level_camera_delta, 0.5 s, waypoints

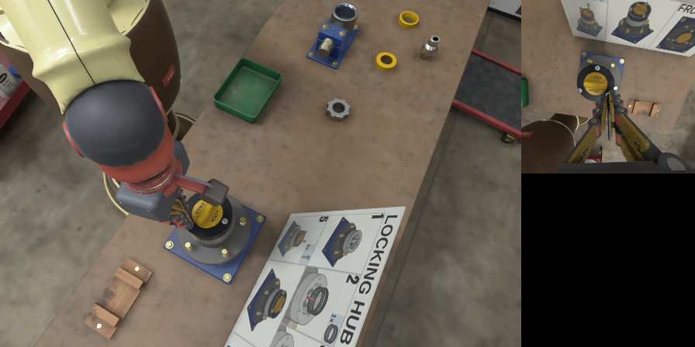R -125 543 165, 0 100 -1, -27 -1 -96, 4. Camera 726, 1 91 40, 100 -1 0

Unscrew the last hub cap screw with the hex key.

R502501495501367502496
